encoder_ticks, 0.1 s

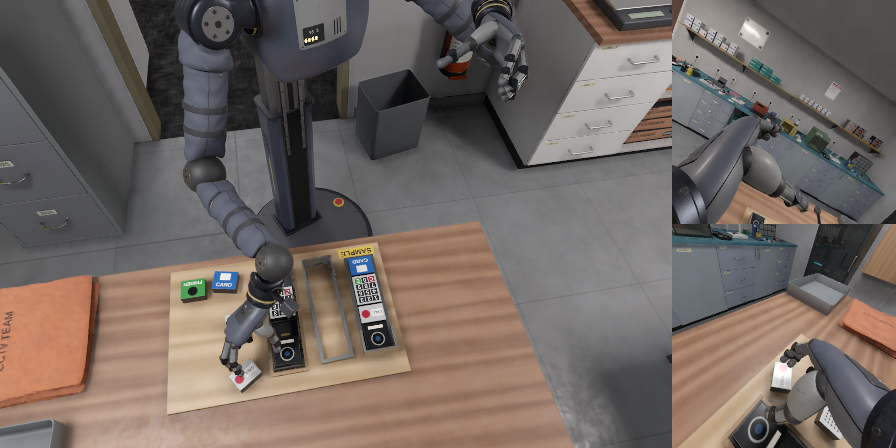R joints 15 23 -6 88 -16 -84 103, 564 -440 87, 40 -1 -92, -4 -100 0, 70, tips 15 4 125, 24 89 125, 7 89 125, -10 40 66, -22 39 60. L joints 45 36 -23 133 -134 57 -86, 498 50 553, 21 -95 -23, -96 -16 -24, 96, tips 15 12 123, 21 -106 124, 4 -106 125, -13 -107 122, -28 -104 102. Torso joints 859. Camera 871 -458 1011, -45 30 -84, 54 84 1
2220,2305,1981,3049,1867,1089,3222,70,15,4,125,24,89,125,7,89,125,-10,40,66,-22,39,60,2555,2459,1789,3560,520,2693,1072,96,15,12,123,21,-106,124,4,-106,125,-13,-107,122,-28,-104,102,859

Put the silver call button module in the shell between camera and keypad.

2147,2356,2006,3087,1913,1224,3233,70,15,4,125,24,90,125,7,90,125,-10,40,66,-21,39,60,2557,2459,1788,3559,519,2695,1073,96,15,12,123,21,-106,124,4,-106,125,-13,-107,122,-28,-104,102,858
